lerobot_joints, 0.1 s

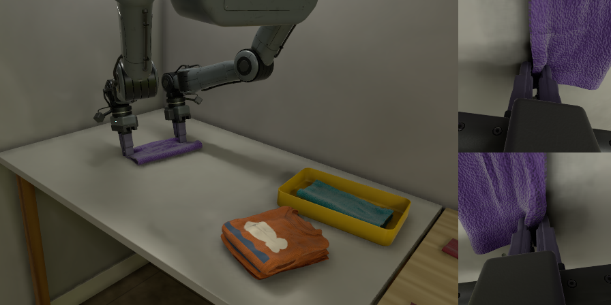R joints 18 -7 -12 56 1 -90 -80, 449 -111 16, -26 -1 -97, 96 6 -26, 10. L joints 16 -9 -13 58 11 -90 -82, 436 101 16, -26 -2 -97, -96 -6 26, 10. Torso joints 608. Base. Camera -808 628 612, 73 -56 -40, -59 -81 6
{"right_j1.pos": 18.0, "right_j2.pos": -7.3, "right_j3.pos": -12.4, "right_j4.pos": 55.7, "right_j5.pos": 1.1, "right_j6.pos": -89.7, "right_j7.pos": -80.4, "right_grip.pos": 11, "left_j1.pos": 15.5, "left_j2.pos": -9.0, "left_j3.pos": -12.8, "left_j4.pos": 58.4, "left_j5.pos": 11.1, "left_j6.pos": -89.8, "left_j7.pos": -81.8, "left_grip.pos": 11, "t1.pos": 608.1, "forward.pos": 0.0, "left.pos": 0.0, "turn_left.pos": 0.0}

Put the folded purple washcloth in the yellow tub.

{"right_j1.pos": 17.5, "right_j2.pos": -7.2, "right_j3.pos": -12.5, "right_j4.pos": 56.7, "right_j5.pos": 1.1, "right_j6.pos": -90.3, "right_j7.pos": -80.4, "right_grip.pos": 5, "left_j1.pos": 14.9, "left_j2.pos": -8.8, "left_j3.pos": -13.1, "left_j4.pos": 59.3, "left_j5.pos": 11.1, "left_j6.pos": -90.2, "left_j7.pos": -81.8, "left_grip.pos": 6, "t1.pos": 607.7, "forward.pos": 0.1, "left.pos": 0.0, "turn_left.pos": 0.0}
